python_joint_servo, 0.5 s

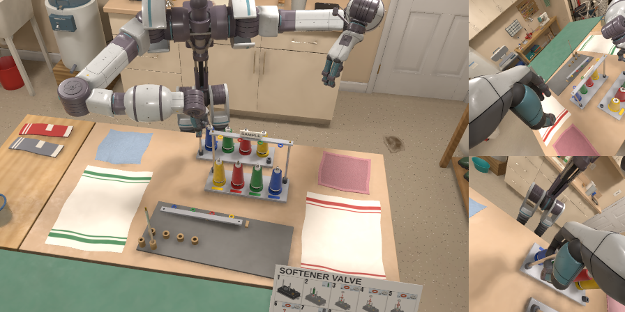R joints 89 40 -91 128 107 -77 -82, 365 -28 144, 13 7 -99, -96 28 -10, 0, tips 24 42 133, 28 68 135, 9 54 88. L joints 103 85 -60 109 109 -83 -11, 524 454 505, 0 0 -100, -77 64 0, 46, tips 21 -25 153, 34 -91 155, 9 -91 154. Torso joints 549. Base. Camera 1786 -71 1372, -71 9 -69, 12 99 1
right.servo_j([1.552, 0.704, -1.593, 2.225, 1.861, -1.345, -1.439])
right.gripper.move(0.000)
right.move_thumb(0.024, 0.042, 0.133)
right.move_index(0.028, 0.068, 0.135)
right.move_middle(0.009, 0.054, 0.088)
left.servo_j([1.791, 1.480, -1.042, 1.897, 1.903, -1.457, -0.192])
left.gripper.move(0.046)
left.move_thumb(0.021, -0.025, 0.153)
left.move_index(0.034, -0.091, 0.155)
left.move_middle(0.009, -0.091, 0.154)
torso.move(0.549)
base.move(0.000, 0.000, 0.000)

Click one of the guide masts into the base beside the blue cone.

right.servo_j([1.532, 0.702, -1.625, 2.207, 1.823, -1.322, -1.462])
right.move_thumb(0.025, 0.046, 0.131)
right.move_index(0.028, 0.066, 0.133)
right.move_middle(0.009, 0.054, 0.080)
left.servo_j([1.792, 1.475, -1.042, 1.893, 1.900, -1.458, -0.192])
left.move_index(0.034, -0.091, 0.154)
